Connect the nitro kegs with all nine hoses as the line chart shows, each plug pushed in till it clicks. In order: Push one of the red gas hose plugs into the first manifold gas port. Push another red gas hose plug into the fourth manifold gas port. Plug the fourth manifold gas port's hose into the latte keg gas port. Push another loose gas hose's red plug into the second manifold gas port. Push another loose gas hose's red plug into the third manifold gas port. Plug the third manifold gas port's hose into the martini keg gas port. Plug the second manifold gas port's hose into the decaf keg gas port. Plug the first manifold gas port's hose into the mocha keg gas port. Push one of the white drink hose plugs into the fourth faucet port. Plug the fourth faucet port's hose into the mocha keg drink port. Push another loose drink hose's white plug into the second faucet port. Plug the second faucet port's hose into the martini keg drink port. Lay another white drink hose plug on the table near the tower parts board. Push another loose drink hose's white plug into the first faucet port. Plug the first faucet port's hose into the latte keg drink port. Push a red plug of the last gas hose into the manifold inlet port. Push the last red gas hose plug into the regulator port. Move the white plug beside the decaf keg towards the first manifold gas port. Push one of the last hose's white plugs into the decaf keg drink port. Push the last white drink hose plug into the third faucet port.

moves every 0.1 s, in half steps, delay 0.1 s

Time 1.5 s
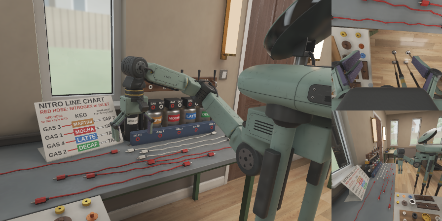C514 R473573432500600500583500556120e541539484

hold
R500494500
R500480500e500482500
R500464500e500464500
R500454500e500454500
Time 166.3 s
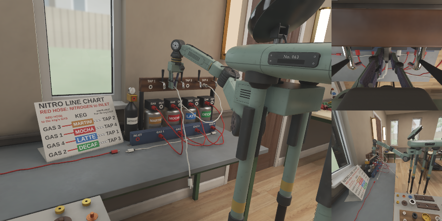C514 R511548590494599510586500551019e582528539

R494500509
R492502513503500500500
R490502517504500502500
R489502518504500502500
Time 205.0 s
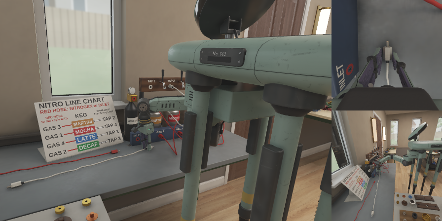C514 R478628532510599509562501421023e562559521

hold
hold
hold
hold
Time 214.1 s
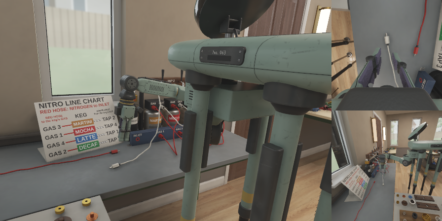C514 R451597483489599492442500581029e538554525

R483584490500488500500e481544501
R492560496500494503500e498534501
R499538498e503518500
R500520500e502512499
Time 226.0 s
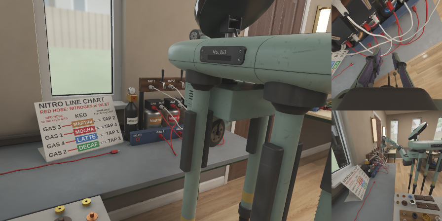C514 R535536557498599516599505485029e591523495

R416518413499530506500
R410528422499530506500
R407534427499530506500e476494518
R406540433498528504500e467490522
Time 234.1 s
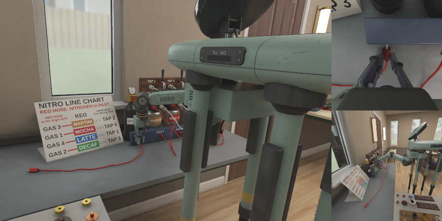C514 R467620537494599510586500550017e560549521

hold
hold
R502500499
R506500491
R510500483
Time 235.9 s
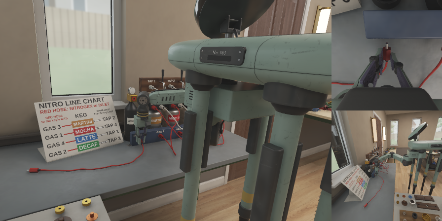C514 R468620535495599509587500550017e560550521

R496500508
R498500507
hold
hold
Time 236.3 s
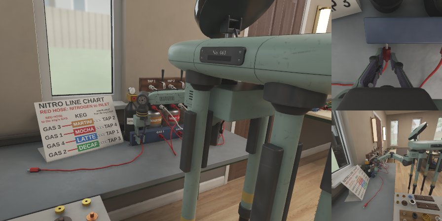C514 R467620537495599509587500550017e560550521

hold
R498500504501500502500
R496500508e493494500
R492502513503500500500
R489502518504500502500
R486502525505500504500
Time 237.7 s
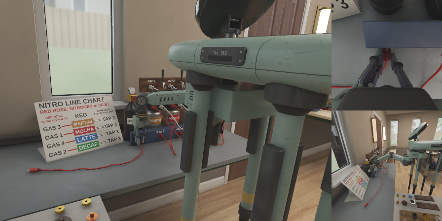C514 R466621538496600508587500550017e558551521

R496488505502500503500
R499492506
hold
hold
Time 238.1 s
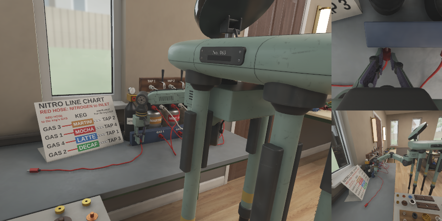C514 R466620538495600508587500550017e559550521

hold
hold
hold
R498496507
R494498512
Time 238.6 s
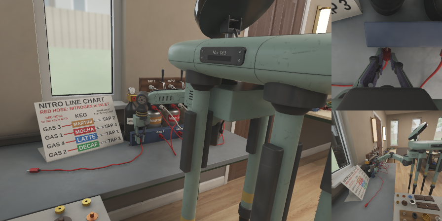C514 R466620538495600508587500550017e559550521

R490498520504502502500
R486500528507502502500
R482500533508500504500
R482500536
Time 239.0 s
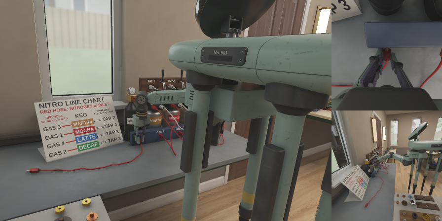C514 R466620538496600508587500549017e558551521

R481494534e491494502
Re493490500
R490492520
R494490512504502502500
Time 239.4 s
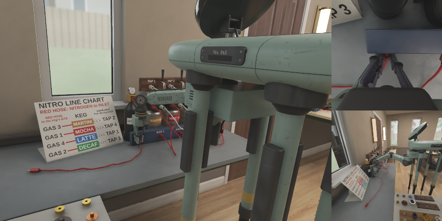C514 R465621540495600508586500550017e557551522

R501488502501502502500
R503488498500502500500
R505494494
R504500492
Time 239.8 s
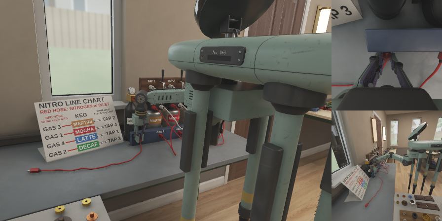C514 R465619540496600508587500549017e557550522

R502500496
hold
hold
hold
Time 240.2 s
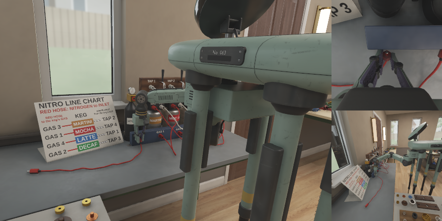C514 R466619539496600508587500549017e558550522

hold
hold
R506500488
R514498475499502498500
R519494459496510498500e515488494
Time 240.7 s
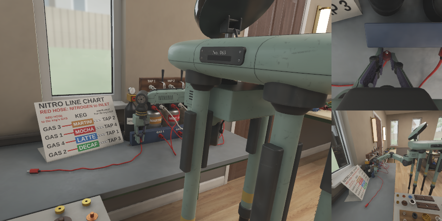C514 R467619537496600508587500549017e559550521

R521494447489522496500e511486494
R513498450482536493500e497494500
R502500459477546492500e486506505
R494502462475552493500e489510506
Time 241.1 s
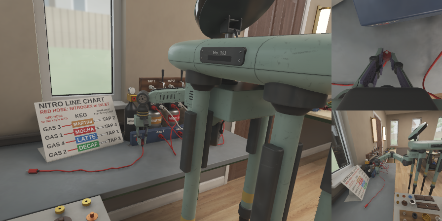C514 R470618527500600499595500531017e560548520

R494502462475552496500e497508502
R496500461474552499500
R494500462474552502500
R495506464474552505500
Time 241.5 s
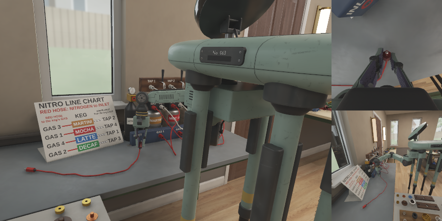C514 R469618519498598480600500492017e559550521

R495512466476548505500
R495524474482536506500
R496536481488524504500e519524496
R497534490492512503500
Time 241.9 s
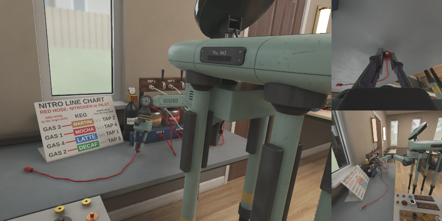C514 R468622512487594467592500462017e565557520

R499522496497506502500
R499510498
hold
hold
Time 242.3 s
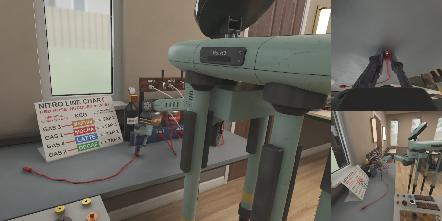C514 R468626511484593466591500458017e567560520

R500502500
hold
hold
R500500500500500500512
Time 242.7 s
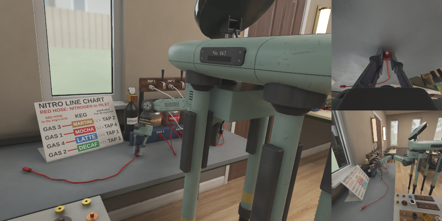C514 R468626511484593466591500458017e567560520

hold
hold
hold
hold
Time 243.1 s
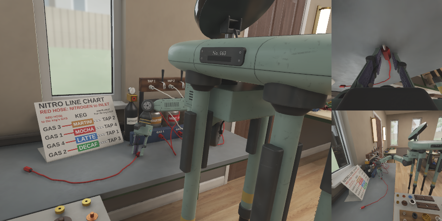C514 R468626511484593466591500458029e567560520

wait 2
R501490504
R503476508503500498500
R503466508514500492500
R501464502526500488500
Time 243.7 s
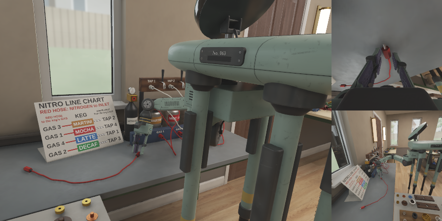C514 R468624512485593467591500458029e567558520

R497474492537498483500
R492486486545498480500e443414500
R491492484543498481500e436420498
R494494485535500484500
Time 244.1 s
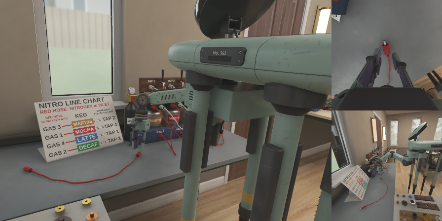C514 R467618511496600491591500459029e559543520

R496496491523500488500
R496498495514500495500e475498503
R500500497506500498500e493518508
R500500497503500498500e496522508
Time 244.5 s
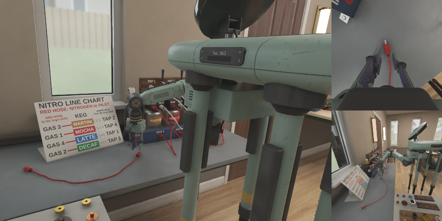C514 R466617509505599511591500459029e549535519

Re498512504
hold
hold
hold
hold
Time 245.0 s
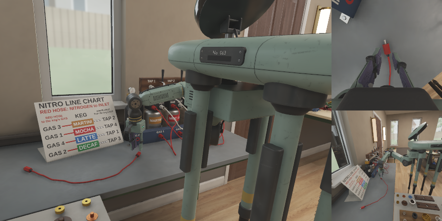C514 R466617509506599513591500459029e549538520

R501508502500488500500
R502518503500478500500
R504534502500474500500
R503544500500472500500
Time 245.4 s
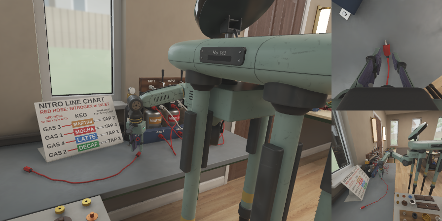C514 R467620509505599513595500469029e550539521

R501542502500482500500
R500530500e498512504
R500514500e498502501
R500504500e500498500
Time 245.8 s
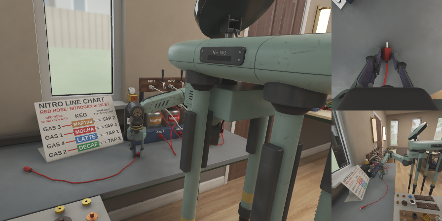C514 R467628509503599514598500479029e550544522

hold
R500502500500500500500
R500502500500500500471
hold
hold
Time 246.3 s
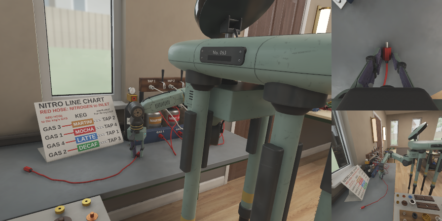C514 R467628509503599514598500479028e550544522

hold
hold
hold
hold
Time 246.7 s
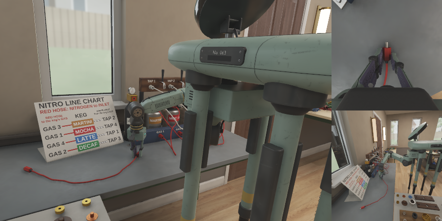C514 R467628509503599514598500479020e550544522

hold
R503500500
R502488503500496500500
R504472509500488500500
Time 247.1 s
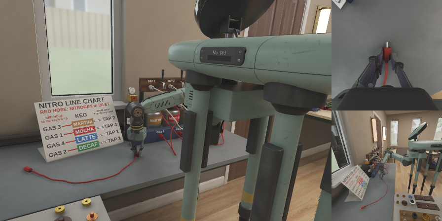C514 R467628509503599514598500479019e550544522

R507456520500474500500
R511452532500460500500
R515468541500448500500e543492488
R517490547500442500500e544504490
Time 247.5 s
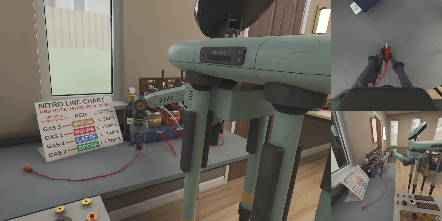C514 R469619514499599514600500502021e556541520

R516504548500440500500e541514492
R514506547500444500500e534518492
R504506549500456500500
R492504550502472499500
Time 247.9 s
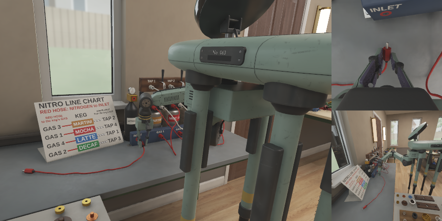C514 R472619525494599512590500543019e565543518

R487504537502488499500
R489502523
R492500513
R495500506
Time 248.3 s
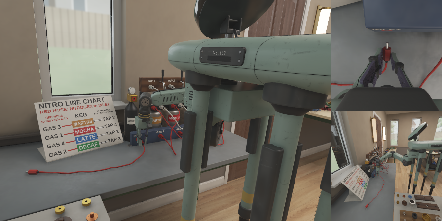C514 R470620532493599512587500550019e563546519

R498500504
R500500503
R498500501
hold
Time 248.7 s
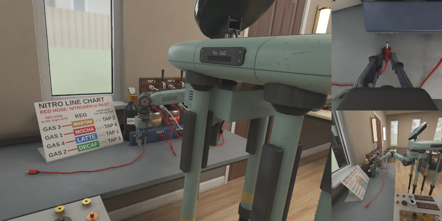C514 R469620533493599512587500550019e563546519

hold
hold
R500500503492498496500
R499500506484498492500
R496500508478498487500e468506511
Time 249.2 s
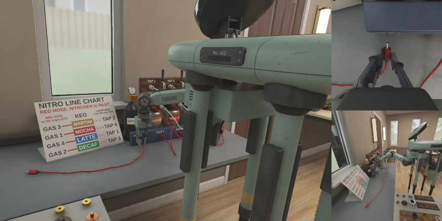C514 R469620533494599510586500551019e562546520

R495502506477496485500e460506513
R495502504482498489500e467506509
R498500504487498492500
hold
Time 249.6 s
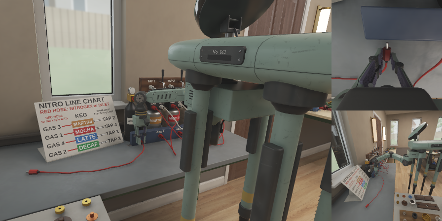C514 R468620534504600493585500552019e554548522

R500500500496500498500
hold
R498500501
hold
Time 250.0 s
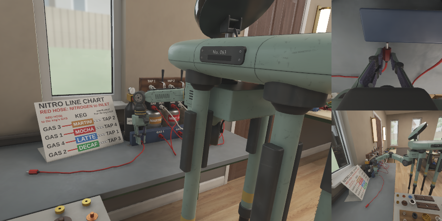C514 R468620534505599490585500552019e553549522

hold
hold
R499500506499500498500
R497498510
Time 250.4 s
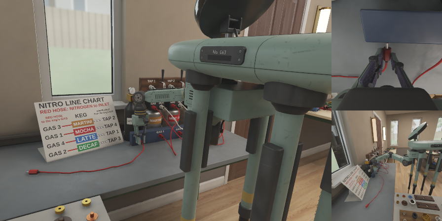C514 R468620535506599490585500552019e553549522

R494498509
R494498509
R494500509
R494500509
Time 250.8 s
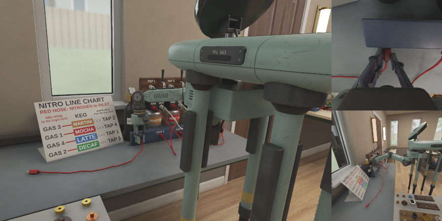C514 R467620537506599490585500552019e551549523

R496500508
R496500505
R496500505501500502500
hold
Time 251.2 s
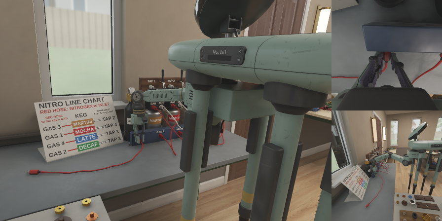C514 R466620538506599489585500552019e550550523

hold
R496500505504500502500
R493502510505500504500
R490502517506500505500
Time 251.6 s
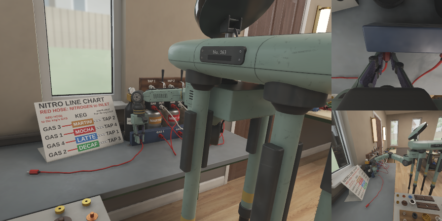C514 R466620538506599491585500552019e550550523

R487504522509498506500
R485504523510500507500
R481504529510500507500e497496500
R481504531510500507500e497496500
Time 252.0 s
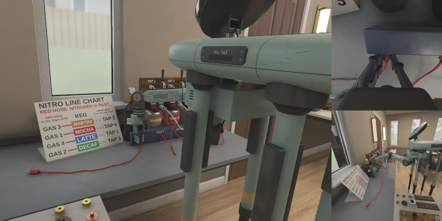C514 R466620539504600493585500552019e550550523

R479504533e497496500
R479504533512500509500
R481504531
R485502521509500508500
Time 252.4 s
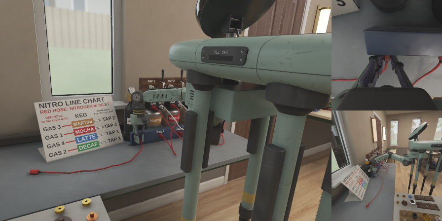C514 R465620540505600493585499553019e549549523

R491500512505500506500
R495500506504500505500
R497498502502500503500
R497498502
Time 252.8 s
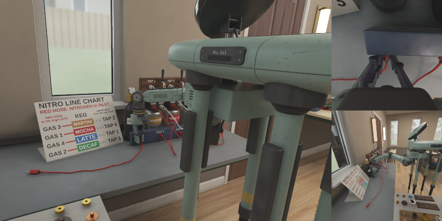C514 R465620540505600493585500553019e550549523

hold
hold
R498500501501500502510
hold
R499502498506500505500
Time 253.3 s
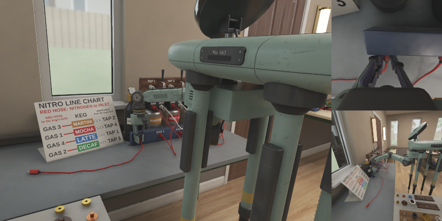C514 R465620540504600493585500552021e550549523

R502502496513502508500
R502502496521502512500
R502502496522502513500
R502502496518502511500e528490491
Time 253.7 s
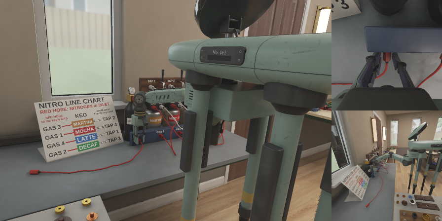C514 R466621539498600504586500552029e554548522

R502500496512502509500
hold
hold
hold
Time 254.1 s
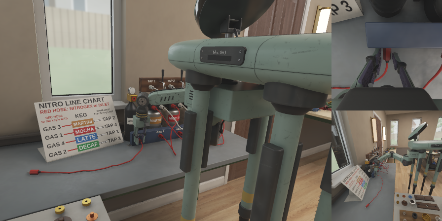C514 R466621538493599512586500551029e559547521

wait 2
R500502500500500500471
hold
R500500500
hold
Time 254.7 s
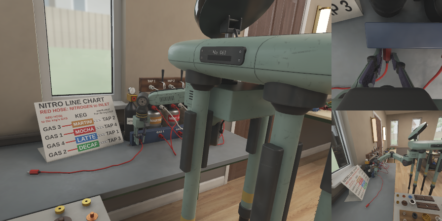C514 R466621538493599512586500551021e559547521

hold
hold
hold
hold
